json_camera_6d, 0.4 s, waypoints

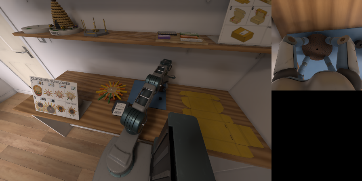R 264 -41 954, 0 72 69, -89 32 -33, 81, tips 0 -48 157, 50 0 158, 0 52 157, -49 0 158. Base. Head -78 44. Camera 674, 0 -72 -69
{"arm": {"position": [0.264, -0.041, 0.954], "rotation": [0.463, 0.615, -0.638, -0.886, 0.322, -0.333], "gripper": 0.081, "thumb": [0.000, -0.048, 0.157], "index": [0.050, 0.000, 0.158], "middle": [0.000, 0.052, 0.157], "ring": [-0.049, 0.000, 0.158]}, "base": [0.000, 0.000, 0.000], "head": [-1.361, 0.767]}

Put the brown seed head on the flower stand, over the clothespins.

{"arm": {"position": [0.260, -0.051, 0.944], "rotation": [0.464, 0.613, -0.640, -0.886, 0.321, -0.335], "gripper": 0.066, "thumb": [0.000, -0.037, 0.155], "index": [0.033, 0.000, 0.154], "middle": [0.000, 0.039, 0.155], "ring": [-0.031, 0.000, 0.154]}, "base": [0.000, 0.000, 0.000], "head": [-1.360, 0.767]}
